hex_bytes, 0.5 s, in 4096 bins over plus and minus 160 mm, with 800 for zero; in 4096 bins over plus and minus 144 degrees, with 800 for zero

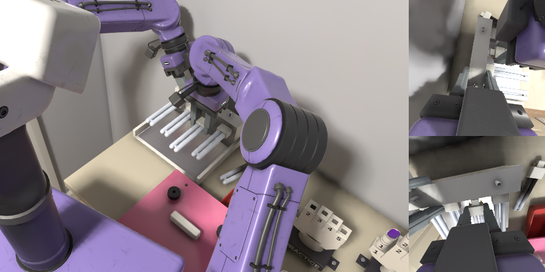R 69 678 625, 0 100 0, 78 0 -63, 31. L 51 658 714, 45 81 -36, -63 1 -78, 38. Base. Camera 749, 8 75 65, 99 -11 0

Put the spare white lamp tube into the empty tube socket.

8597FD80D800800800D7D800800800800800800BB4800800800
